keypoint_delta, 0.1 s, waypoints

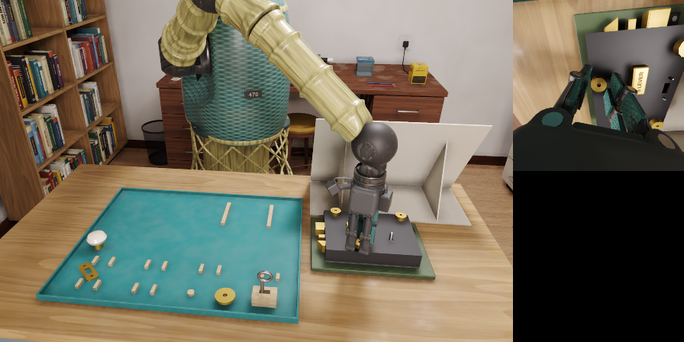R 227 565 729, 0 100 1, 46 -1 89, 33. Base. Camera 641, 0 48 88, 100 0 0

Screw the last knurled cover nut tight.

R499500500527500494476500505 B501500500
